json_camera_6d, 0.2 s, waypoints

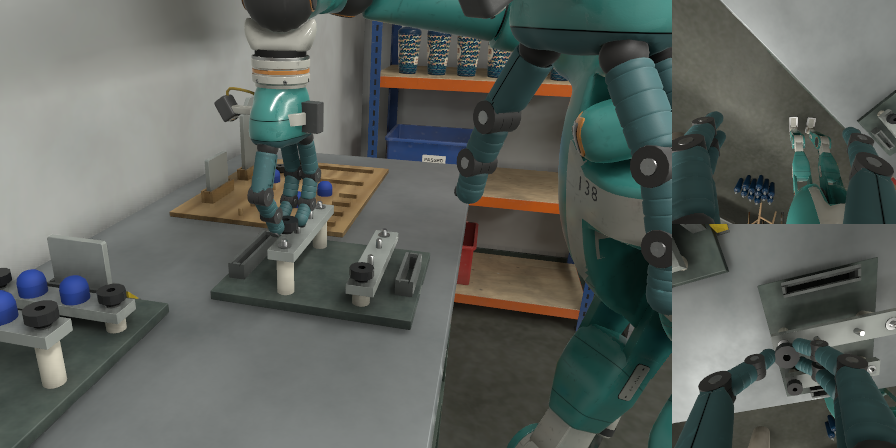R -59 -8 627, -2 93 37, 42 -33 85, 18, tips 0 -17 145, 12 17 147, -12 19 147. L 120 -3 300, -1 93 36, -42 -34 84, 126, tips 0 75 145, 12 -74 147, -12 -74 147. Base. Camera 1180, 2 -93 -36
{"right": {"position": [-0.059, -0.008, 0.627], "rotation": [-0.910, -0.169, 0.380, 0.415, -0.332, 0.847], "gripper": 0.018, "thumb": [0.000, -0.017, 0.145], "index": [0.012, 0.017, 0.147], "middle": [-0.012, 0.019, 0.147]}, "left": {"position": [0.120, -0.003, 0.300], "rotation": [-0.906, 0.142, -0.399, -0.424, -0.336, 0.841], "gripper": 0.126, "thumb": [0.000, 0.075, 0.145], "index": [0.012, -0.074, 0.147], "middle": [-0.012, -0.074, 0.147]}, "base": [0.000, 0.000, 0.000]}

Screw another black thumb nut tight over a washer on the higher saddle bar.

{"right": {"position": [-0.059, -0.007, 0.627], "rotation": [-0.908, -0.170, 0.382, 0.418, -0.329, 0.847], "gripper": 0.003, "thumb": [0.000, -0.004, 0.140], "index": [0.012, 0.005, 0.142], "middle": [-0.012, 0.008, 0.143]}, "left": {"position": [0.120, -0.003, 0.299], "rotation": [-0.906, 0.141, -0.400, -0.424, -0.337, 0.841], "gripper": 0.126, "thumb": [0.000, 0.075, 0.145], "index": [0.012, -0.074, 0.147], "middle": [-0.012, -0.074, 0.147]}, "base": [0.000, 0.000, 0.000]}
